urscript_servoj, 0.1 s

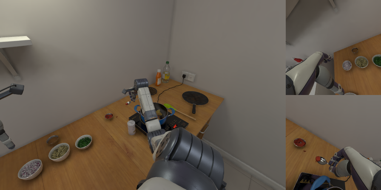R joints 21 32 42 89 14 -83 -11, 477 -678 995, 4 -11 -99, 83 -55 9, 2, tips 15 39 125, 24 55 125, 6 55 125, -11 43 57, -22 41 52. L joints 84 1 -65 77 43 -98 63, 619 -83 1167, 0 0 -100, -100 0 0, 96, tips 15 12 123, 21 -106 124, 4 -106 125, -13 -107 122, -28 -104 102. Torso joints 767. Base. Head -63 33. Camera 91 -79 1499, 38 -75 -55, -89 -46 0
servoj([0.3604, 0.5658, 0.7248, 1.5487, 0.2493, -1.4511, -0.1933]) # right
rq_move(251) # right
set_thumb([0.015, 0.039, 0.125]) # right
set_index([0.024, 0.055, 0.125]) # right
set_middle([0.006, 0.055, 0.125]) # right
set_ring([-0.011, 0.043, 0.057]) # right
set_little([-0.022, 0.041, 0.052]) # right
servoj([1.4719, 0.0088, -1.1356, 1.3472, 0.7443, -1.7184, 1.1031]) # left
rq_move(0) # left
set_thumb([0.015, 0.012, 0.123]) # left
set_index([0.021, -0.106, 0.124]) # left
set_middle([0.004, -0.106, 0.125]) # left
set_ring([-0.013, -0.107, 0.122]) # left
set_little([-0.028, -0.104, 0.102]) # left
set_torso([0.767])
set_base([0.000, 0.000, 0.0000])
set_head([-1.0980, 0.5774])

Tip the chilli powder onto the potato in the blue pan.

servoj([0.2784, 0.6026, 0.7997, 1.6450, 0.2718, -1.5204, -0.2447]) # right
rq_move(255) # right
set_thumb([0.015, 0.048, 0.122]) # right
set_index([0.023, 0.052, 0.124]) # right
set_middle([0.005, 0.050, 0.123]) # right
set_little([-0.021, 0.041, 0.052]) # right
servoj([1.4731, 0.0087, -1.1353, 1.3467, 0.7447, -1.7192, 1.1025]) # left
set_base([0.000, 0.000, 0.0001])
